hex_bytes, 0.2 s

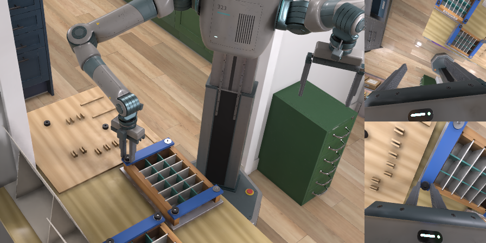R -116 1369 1384, 0 100 0, 82 0 -57, 32. L 488 866 1171, 0 100 0, -96 0 28, 128. Base. Camera 2320, 5 65 76, 100 -7 0

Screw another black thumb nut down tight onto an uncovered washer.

8008008007FA805D63D60800800800800800800000800800800
